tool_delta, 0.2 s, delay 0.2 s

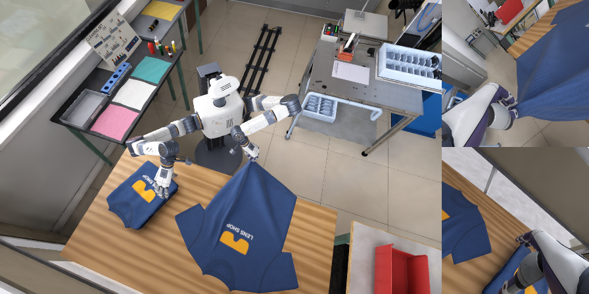R -255 1060 356, 0 100 0, -34 0 -94, 96, tips 15 -12 123, 21 106 124, 4 106 125, -13 107 122, -28 104 102. L 170 1234 584, 0 100 0, -90 0 44, 0, tips 13 -52 119, 19 -60 126, 3 -57 124, -12 -52 122, -28 -54 109. Base. Camera 1333, -1 88 48, 100 1 0

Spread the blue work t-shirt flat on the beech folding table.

R501500500500500500500 L464491488500499503500t507476485i501525489m501509496r500500500l500500500 B500500500
